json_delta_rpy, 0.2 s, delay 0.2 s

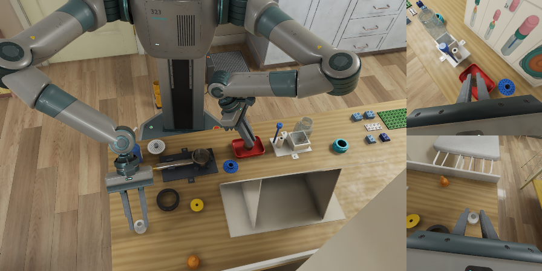R 743 -75 47, 63 15 -76, 23 -97 0, 32. L 432 283 52, 19 48 -86, 93 -38 -1, 14. Camera 1078 101 933, -60 1 -80, -1 100 2

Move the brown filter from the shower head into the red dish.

{"right": {"position": {"x": 0.2, "y": -0.6, "z": -1.2}, "grip": 0.00}, "left": {"position": {"x": -0.2, "y": -0.2, "z": -0.9}, "rotation": {"roll": 0.1, "pitch": -0.4, "yaw": 0.0}, "grip": 0.21}}
